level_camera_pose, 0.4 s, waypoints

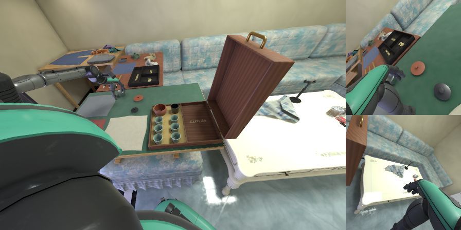R 413 124 96, 0 100 0, 57 0 82, 96, tips 15 -12 123, 21 106 124, 4 106 125, -13 107 122, -28 104 102. L -375 412 617, 0 100 -2, -19 -2 -98, 75, tips 15 -2 125, 24 -92 126, 6 -92 126, -10 -40 66, -22 -40 59. Base. Head 35 40. Camera 1297, -5 72 70, 100 7 0
R603531274500600500557500582096t500500500i500500500m500500500r500500500l500500500 L406603404500600498481498402075t500500500i500500500m500500500r500500500l500500500 B500500500 E500500

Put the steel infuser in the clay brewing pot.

R603531274501600500557499582096 L402603409500600499487499401075 E500499
